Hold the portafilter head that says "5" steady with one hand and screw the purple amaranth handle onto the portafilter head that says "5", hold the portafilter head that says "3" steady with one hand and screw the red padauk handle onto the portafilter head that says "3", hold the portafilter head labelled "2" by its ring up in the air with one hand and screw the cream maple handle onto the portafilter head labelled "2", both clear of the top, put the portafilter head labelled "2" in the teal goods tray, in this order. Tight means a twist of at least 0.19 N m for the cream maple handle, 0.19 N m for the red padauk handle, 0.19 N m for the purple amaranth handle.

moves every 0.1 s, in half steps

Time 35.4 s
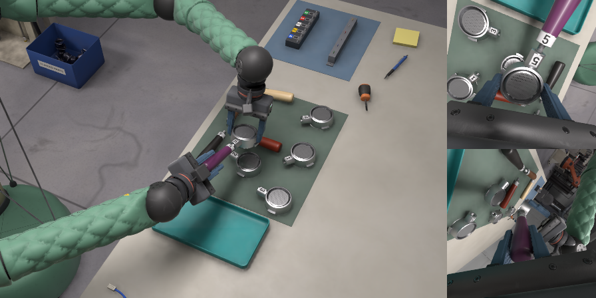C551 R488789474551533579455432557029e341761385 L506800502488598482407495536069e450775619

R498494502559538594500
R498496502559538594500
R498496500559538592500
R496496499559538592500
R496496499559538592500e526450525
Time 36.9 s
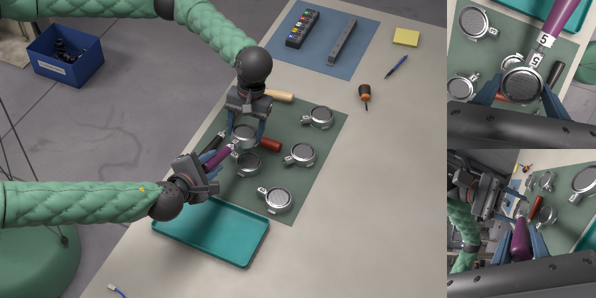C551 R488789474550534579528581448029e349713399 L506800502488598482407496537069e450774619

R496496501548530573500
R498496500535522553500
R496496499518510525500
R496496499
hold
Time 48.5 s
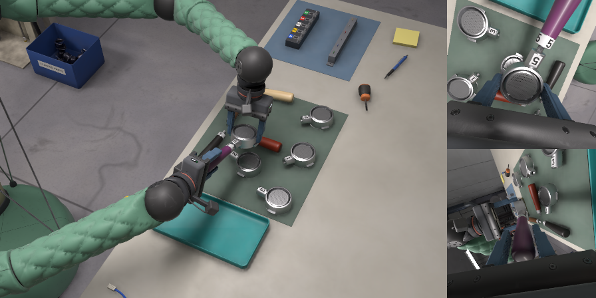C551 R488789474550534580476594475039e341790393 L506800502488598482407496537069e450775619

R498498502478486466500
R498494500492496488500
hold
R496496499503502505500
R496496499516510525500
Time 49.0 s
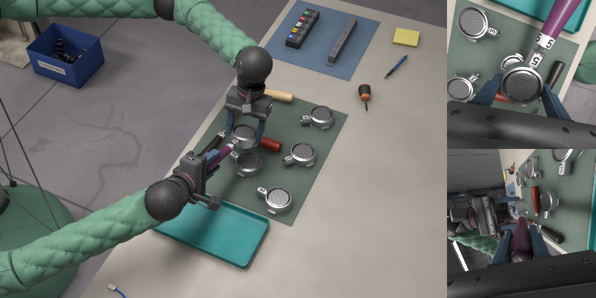C551 R489789474550534580488594467029e341792394 L506800502488598482407495537069e450775619

R496496499532520548500e511486504
R496496501545528567500
R496494501553534580500
R496494501556538587500e511464496
R498494500559538592500
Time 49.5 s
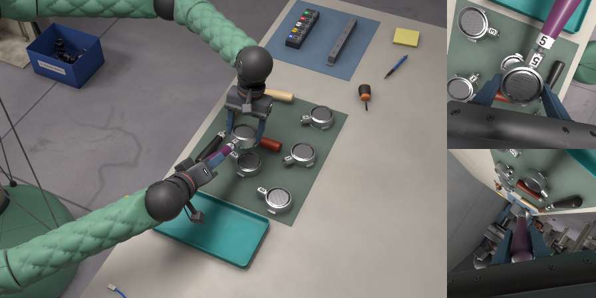C551 R488789474550533580431571514029e340784391 L506800502488598482407495537069e450775619

R498494500561540594500
R498496500561540594500e513458498
R498494500561540594500
R498494500559540592500
R496494499559540592500
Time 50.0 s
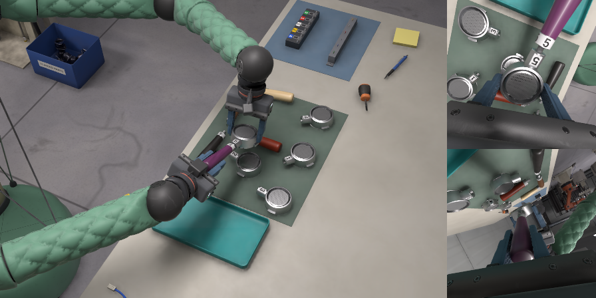C551 R489789474551533579429465561029e341770387 L506800502488597481407495536069e450775619

R496494499561540594500e515448505
R498496500559538594500
R498496500557538591500
R498496502559538592500
R498494500559538592500
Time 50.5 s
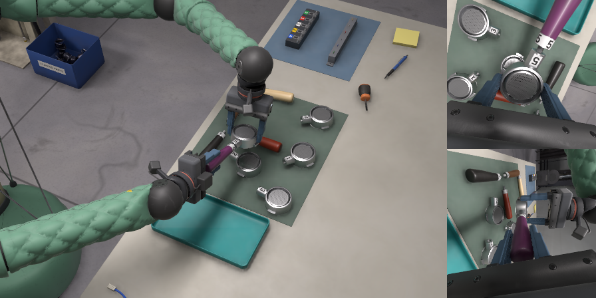C551 R489789474552534579504407538029e342752386 L506800502488598482407495535069e450775619

R496494499561538592500e523452520 Le503502484
R496496499561538590500
R498494500561538592500
R498494500561538592500
R498494502559538590500
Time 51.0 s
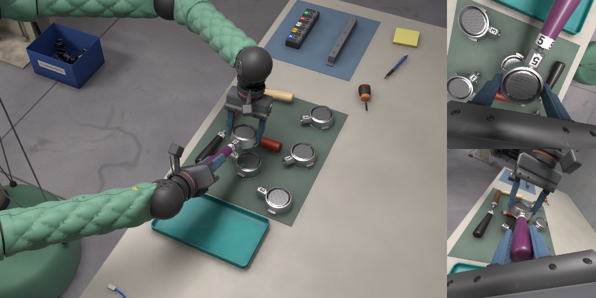C551 R489789474551535579583454467029e344735389 L506800502488598482407495536069e451774619

R496496501561538592500
R496496499561538592500
R496496499561540592500
R498496500561540592500e532460540
R498494502561538592500
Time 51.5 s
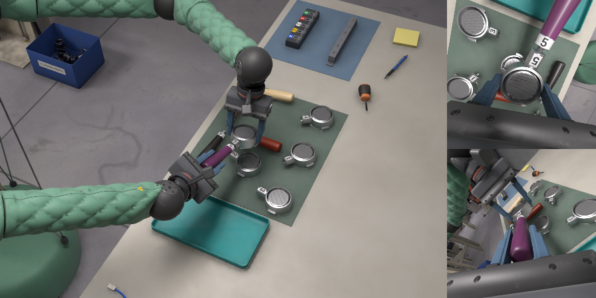C551 R489789474550534579558555440029e348721395 L506800502488598483407496537069e451774619

R496494501559538592500
R496496501557536589500
R496496501551532578500
R496496499540524560500
R496496499524514535500
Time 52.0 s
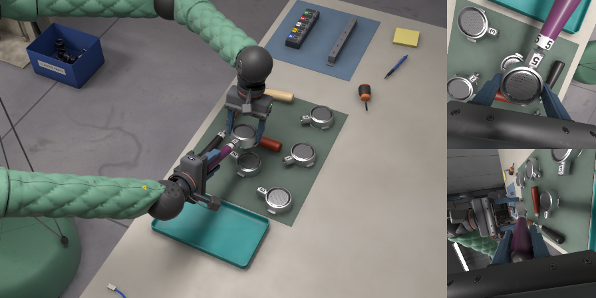C551 R489789474550534579490594466029e351709403 L506800502488598482407495537069e450774619

hold
hold
R496496501502498500510
hold
hold
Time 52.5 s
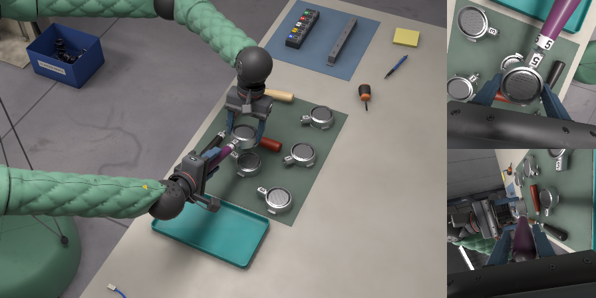C551 R489789475550534580484594470039e351708404 L506801502488598482407496537069e450774619

hold
R496496499499500496500
R496496499486492477500
R496498499471480454500
R496498499455470431500
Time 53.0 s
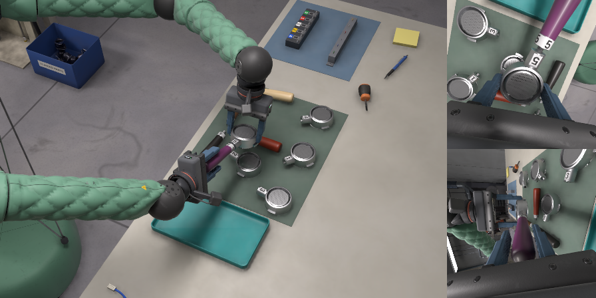C551 R489789475550534580511589456039e350711401 L506800502488598482407496537069e450774619

R496496497445464417500e505554485
R496496499441460408500
R496496499441460408500
R496498499441462408500
R496496499443462409500e502566486
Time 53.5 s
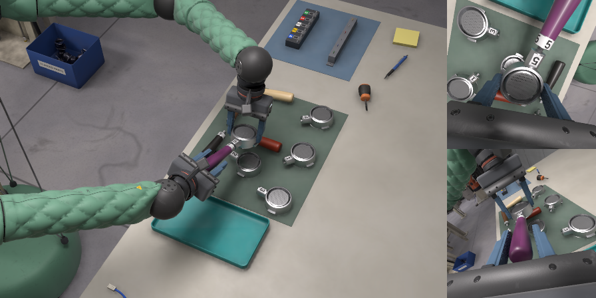C551 R489789474550535579581512443039e347724393 L506800502488598482407496537069e450774619

R496496501441460406500
R498496500441460408500
R498498500439460406500
R496496499439460406500
R496496499443462409500
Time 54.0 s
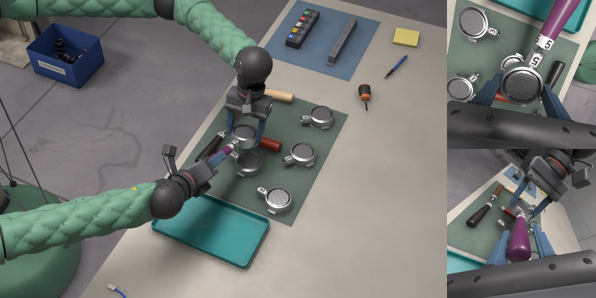C551 R489789474551535579562422495039e344739388 L506800502488598482407496537069e450774619

R496496499443460409500
R496496501441460408500e507574505
R496496499443462409500
R496496499441460406500
R498496500441460406500e508578514
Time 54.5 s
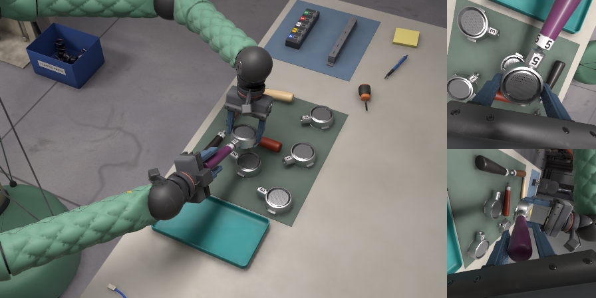C551 R489789474551534579481415549039e342757386 L506800502488598482407496537069e450774619

R498496502441462408500
R496496501443462409500
R496494499443460409500
R496496499441460406500e512570524
R496496501439460406500
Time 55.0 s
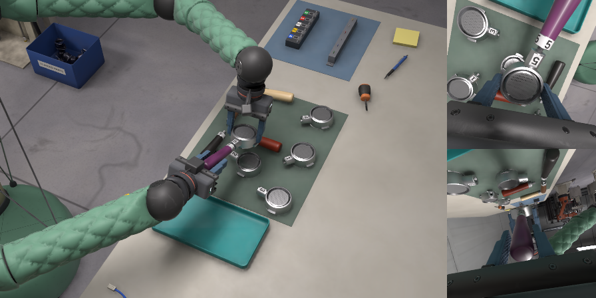C551 R489789474551533580414508551039e341773388 L506800502488598482407496537069e450774619

R496496501441460408500
R498496502441460406500
R498496500441462406500e513554529
R496498499441462408500
R496496499444462413500
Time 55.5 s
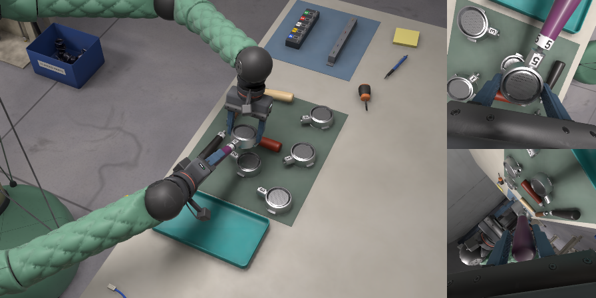C551 R488789475550534580452588493039e341786392 L506800502488598482407496537069e450774619

R496498501452466425500
R498496502458472436479
R498496502474484461500
hold
hold
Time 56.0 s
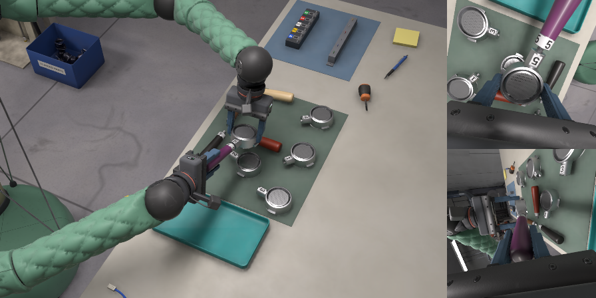C551 R488789475550534580492593465029e341793395 L506800502488598482407496537069e450774619

hold
R496496499513508519500e511492506
R496496499529520544500
R496494499543528566500
R498494502551534580500
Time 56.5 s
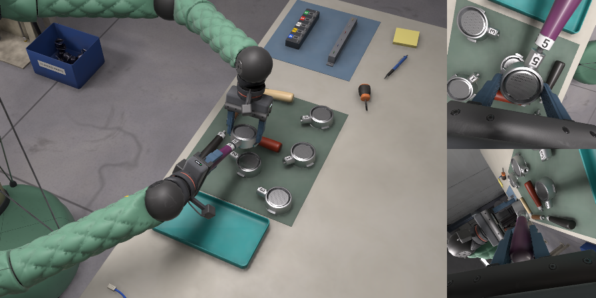C551 R488789475550534580452588493029e341789393 L506800502488598482407495537069e451774619

R498494502556538587500
R496494499557538589500e511466498
R496496499559538590500
R496496499559538590500e513458498
R496496501561540594500
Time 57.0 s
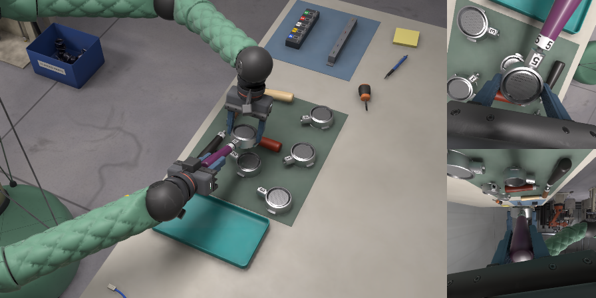C551 R489789475551533580414520547029e340777388 L506800502488598482407495537069e450774619

R496494501559538594500
R496496501559538592500
R498496500561538594500 L498494500500500498500
R496496499559536592500e523452510
R496496499561538594500
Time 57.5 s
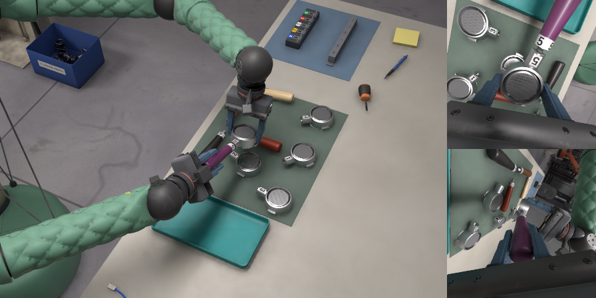C551 R489789475552533579472420553029e341761386 L506800502488598482407495536069e450774619

R496494501559536594500
R496494501559536592500
R496494501561538592500
R496494499559538592500
R496494499559536592500e526452525
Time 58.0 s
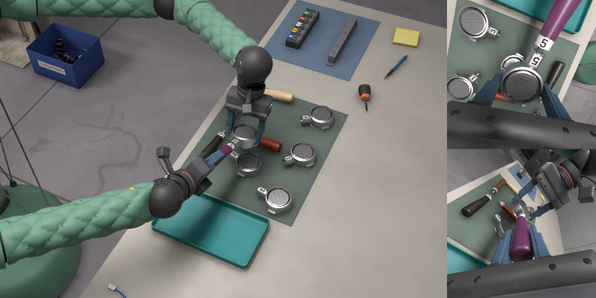C551 R489789475551535578554416502029e343743387 L506800502488598482407495537069e450774619

R496496499561538592500
R496496501559538590500
R496496499559538592500
R496494499559538592500
R496496499561538592500
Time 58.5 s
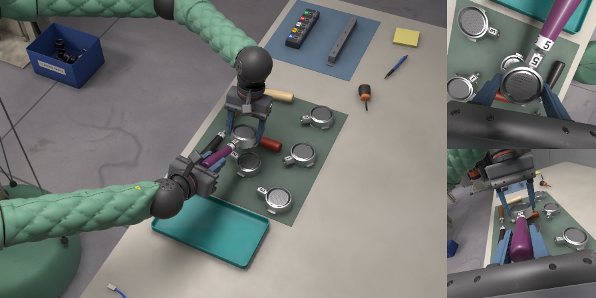C551 R489789475551535579584501446029e346728392 L506800502488598482407495537069e450774619

R496496501559538592500
R496496499561538594500e531456544
R496496501561538594500
R494496501559536592500
R494494501553532580500
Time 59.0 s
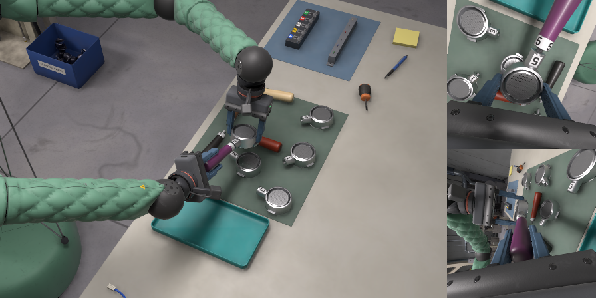C551 R489789475551534579511588454029e350713400 L506800502488598482407495537069e450774619

R496494499545526567500
R496496499529516542500
hold
R494496499504500503500
hold
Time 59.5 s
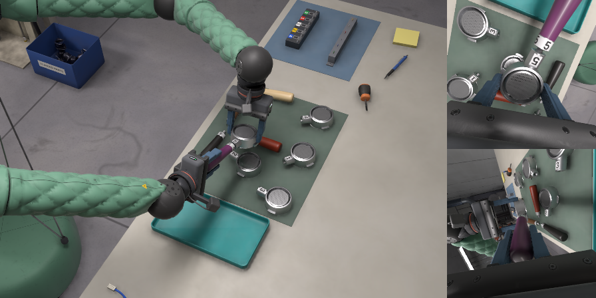C551 R489789475550535579483594470029e351708403 L506800502488598482407495537069e450774619

R496494501502498498510
hold
hold
hold
hold
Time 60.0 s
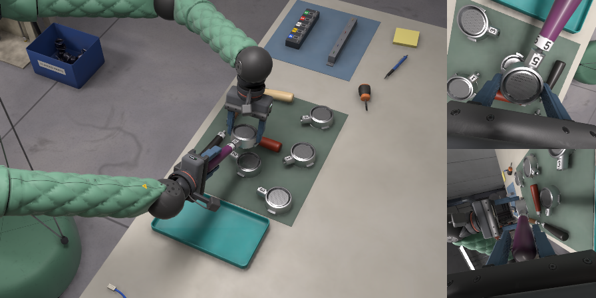C551 R489789475550534580484594470039e351709403 L506801502488598482407496537069e450774619

R496498497489492482500
R496498499473482459500
R496498499458472436500
R496496499447464418500e505554485
R496498499443462409500
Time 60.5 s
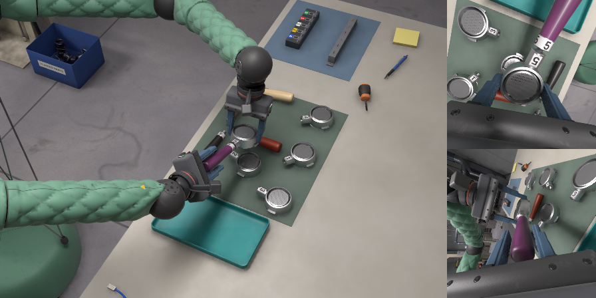C551 R489789475550534580542571443039e349715398 L506800502488598482407496537069e450774619

R496496499439460406500
R496498499441460408500
R496496499441460406500
R496498499441462408500
R496496499439460406500
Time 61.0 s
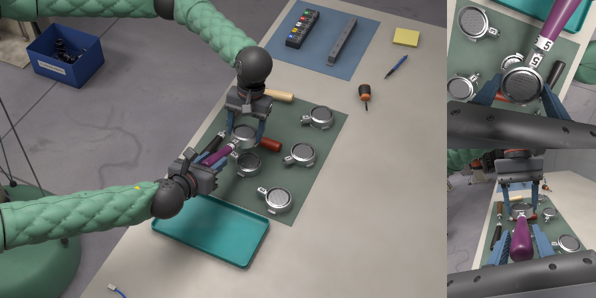C551 R489789475550535579586475456039e346730391 L506800502488598482407496537069e450774619

R498494500441460408500
R498498500441460406500e505572497
R496498499443462409500
R496496501441462408500
R496494501441460408500
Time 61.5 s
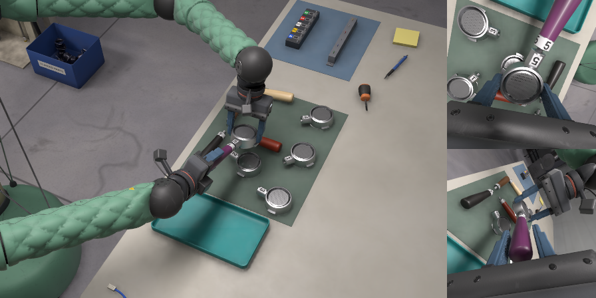C551 R489789475551535579542410513039e343745387 L506800502488598482407496537069e450774619

R496496499441460406500
R496498497441460406500
R498496500443462409500e510578514
R498496502441460406500
R496496501441460408500
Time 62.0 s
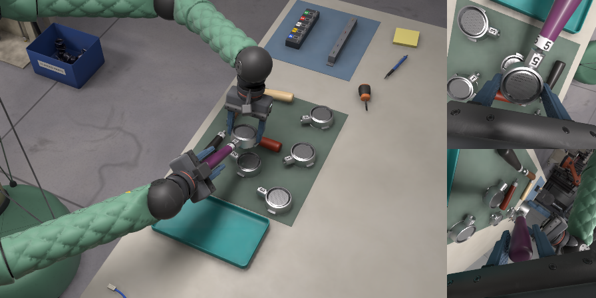C551 R489789475551534579450437559039e341763386 L506800502488598482407496537069e450774619

R496496499441460406500e507570519
R496496499441460406500
R496496501441462408500
R496496501441460408500
R498496502441460408500
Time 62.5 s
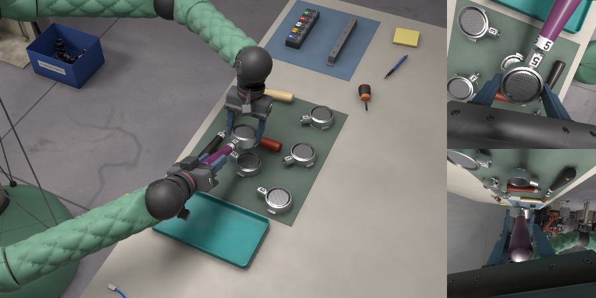C551 R488789475550534580417544534039e341779389 L506800502488598482407496537069e450774619

R498496502441460406500e513558531
R496496501443460409500
R496496499443462411500
R496498499449466420500
R496496499457472434479
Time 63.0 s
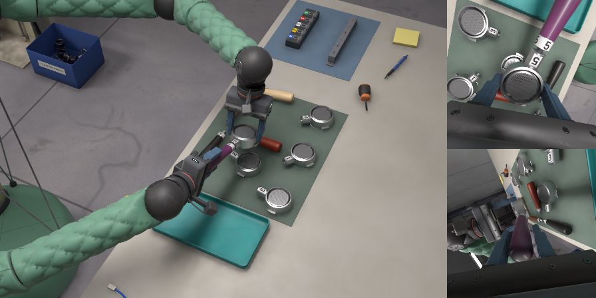C551 R488789475550534580478594474039e341791394 L506800502488598482407496537069e450774619

R498496502471482454500e511516518
R498496502489492482500
hold
hold
R498496502510506514500
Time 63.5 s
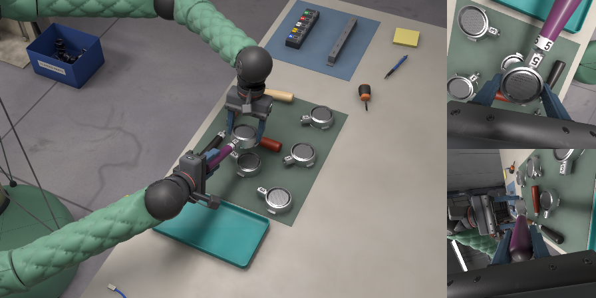C551 R488789475550534580491594466029e341792394 L506800502488598482407496537069e450774619

R498496500526516539500
R496496501540526562500
R496494501549534578500
R498494502556536587500
R498496502559538590500e513466498
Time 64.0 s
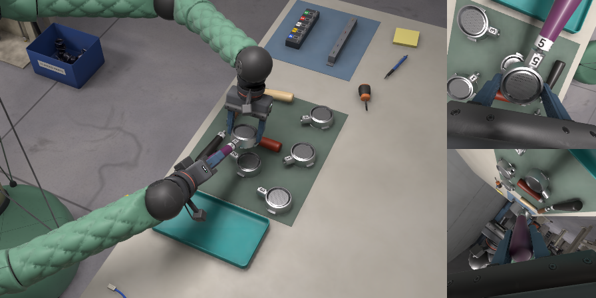C551 R488789475550533580430569516029e341786392 L506800502488598482407496537069e450774619

R496496501559538592500
R496496499561538594500
R496496501559538592500
R496496501559538592500e518452501
R496496501559538594500
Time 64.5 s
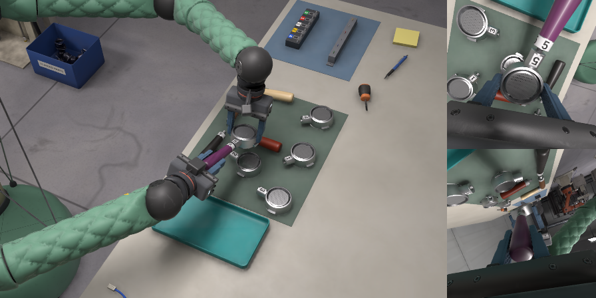C551 R489789475552533579425472560029e340772387 L506801502488598483407496537069e450774619

R496496501559538594500
R496498501559536594500
R496498501561536594500
R496496501561538594500e520448512
R495494503559536592500
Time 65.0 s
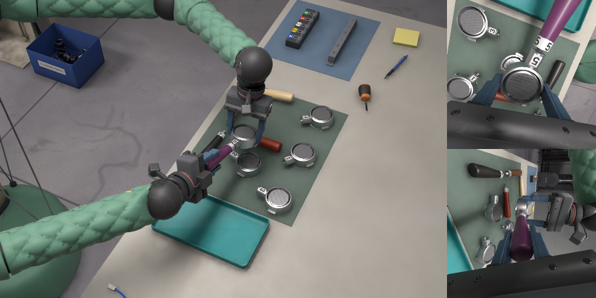C551 R489789475552534578505407537029e342756386 L506801502488598483407496538069e451775619

R495494503561536594500
R495494503561538594500
R495496503559538592500
R496496501561538594500
R498496502561538594500e527452529
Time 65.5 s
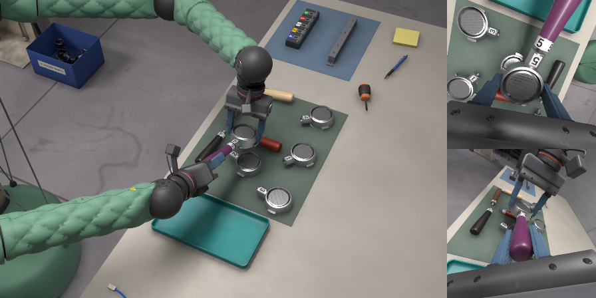C551 R489789475551534579579446472029e344739388 L506800502488598482407496537069e451775619

R497494504561538594500
R495494503561538594500
R495496503561538592500
R495496503559536592500
R496494501559536592500
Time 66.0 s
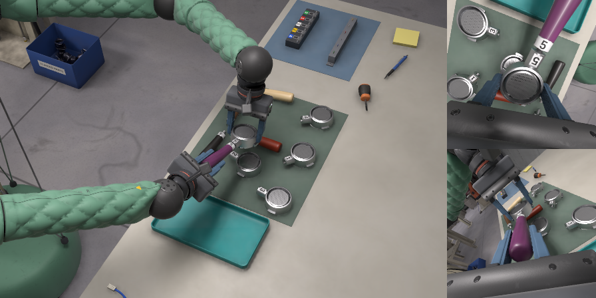C551 R489789475551534579563547439029e347724393 L506800502488598482407495537069e450774619

R497494504561538594500e534456547
R497496504559536590500
R495496503556534585500
R495496503547526569500
R496494501532518548500
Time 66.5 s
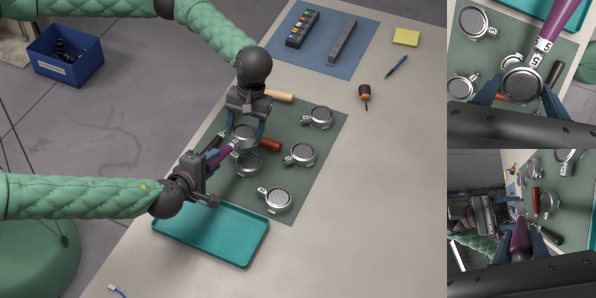C551 R489789475551534579489594467029e350711401 L506800502488598482407495537069e450774619

R496494501515506521500
hold
R496496501502498500500
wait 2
R496496501502498498510
hold
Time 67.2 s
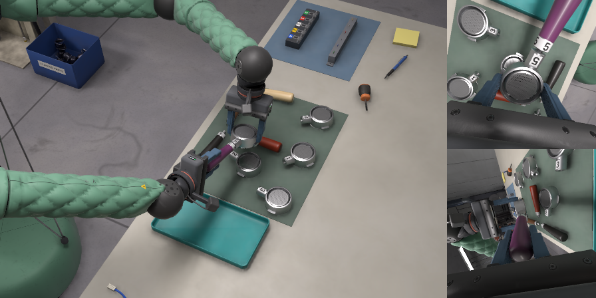C551 R489789475551534579484594470030e351710402 L506800502488598482407496537069e450774619

hold
R498496500500498500500
R498496500492492486500
R496496501476484463500
R494498499462474441500e509542493
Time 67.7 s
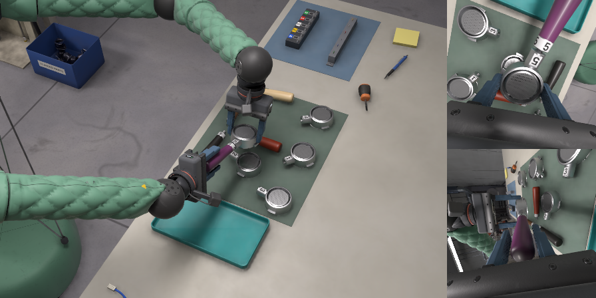C551 R489789476550534580504591458039e350712401 L506801502488598482407496537069e450774619

R496496499449466420500
R496498499443462411500
R496496497441460408500
R498498500439460406500
R498498500441462408500
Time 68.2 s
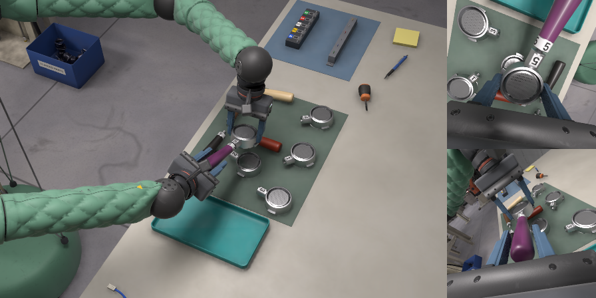C551 R489789475550535579574532440039e347724394 L506800502489598482407496537069e450774619

R496496499439460406500
R496494499441460408500
R496496499441460408500
R496498499441460408500e505568497
R496498499441460406500
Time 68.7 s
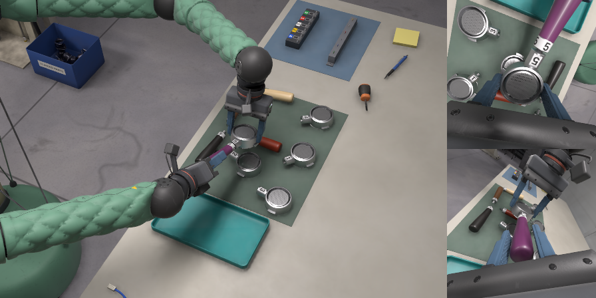C551 R489789475550535579567427490039e344739388 L506800502488598482407496537069e450774619

R498496500441460406500
R498496500441460406500
R498494500443462409500
R496496501441460406500
R496496501441462408500e504576511
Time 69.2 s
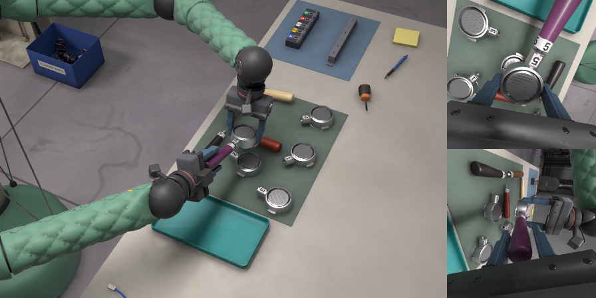C551 R489789476551534579480416550039e342756386 L506800502488598482407496537069e450774619

R496496499441460406500
R496494499443460409500e507572517
R498498500441462408500
R498494500439460406500
R496496501443460409500
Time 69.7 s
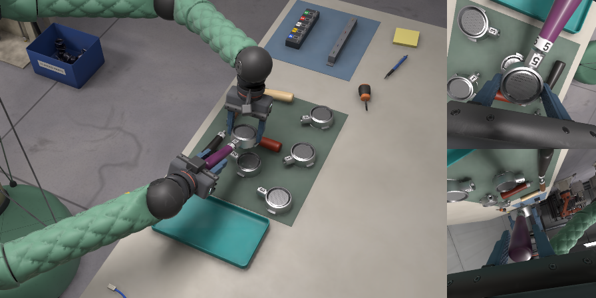C551 R489789475551534579416501554039e341772388 L506800502488598482407496537069e450774619

R496496501441460406500e511566528
R498496502441462408500
R496496501441460408500
R496498499443460411500e513552531
R498496500443460409500
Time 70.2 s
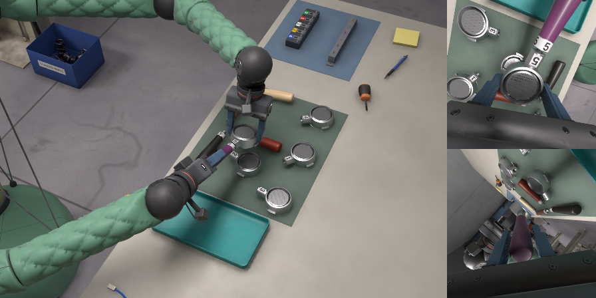C551 R488789475550534580446584498039e341786392 L506801502488598482407496537069e450774619

R498496500448464416500
R496496501455472431500
R496496499468480452479
R496496499484490475500
hold
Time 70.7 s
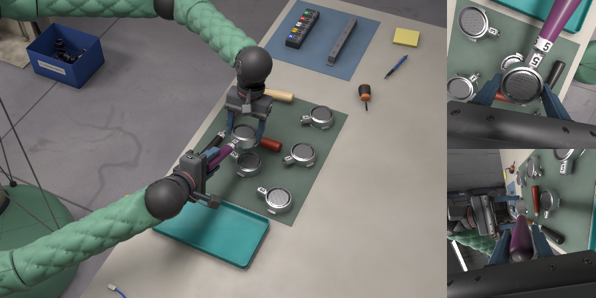C551 R488789475550534580493593465030e341794395 L506800502488598482407496537069e450774619

R498494500500500500500
hold
hold
R496496499508504512500
R496496499523514532500e510490504
